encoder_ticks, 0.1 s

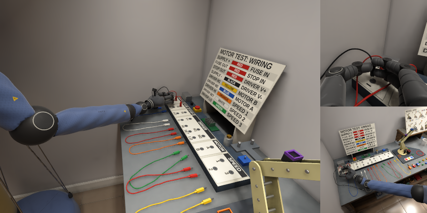R joints 28 11 -54 62 19 6 121, 994 80 82, 89 45 -3, 45 -89 3, 0, tips 0 -14 160, 15 3 161, -15 11 162. Torso joints 934. Base. Camera 543 -840 538, 34 81 -47, 92 -39 0
2365,2173,1437,2751,2262,2122,3422,0,0,-14,160,15,3,161,-15,11,162,934,0,0,2048

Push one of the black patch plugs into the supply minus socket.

2365,2169,1438,2740,2262,2129,3422,0,0,-1,151,15,-7,155,-15,-1,155,934,0,0,2048
